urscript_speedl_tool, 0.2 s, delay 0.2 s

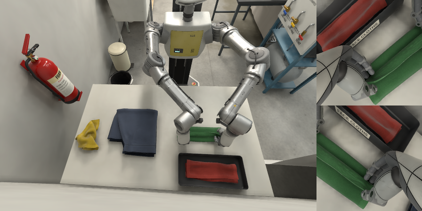R 119 870 288, 3 84 55, 4 55 -84, 26, tips 15 30 134, 25 71 135, 7 73 135, -11 70 131. L 318 870 277, 3 83 55, 17 -55 82, 25, tips 15 -30 134, 24 -71 136, 6 -71 135, -11 -71 131. Base. Camera 919, -4 87 49, 100 4 0

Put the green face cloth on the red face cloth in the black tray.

speedl(in_tool([0.000, 0.000, -0.004, 0.00, 0.00, 0.00]), a=5) # right
rq_move(181) # right
set_thumb([0.000, 0.000, 0.000]) # right
set_index([0.000, 0.000, 0.000]) # right
set_middle([0.000, 0.000, 0.000]) # right
set_ring([0.000, 0.000, 0.000]) # right
speedl(in_tool([0.000, 0.000, 0.000, 0.00, 0.00, 0.00]), a=5) # left
rq_move(181) # left
set_thumb([0.000, 0.000, 0.000]) # left
set_index([0.000, 0.000, 0.000]) # left
set_middle([0.000, 0.000, 0.000]) # left
set_ring([0.000, 0.000, 0.000]) # left
set_base([0.000, 0.000, 0.00])
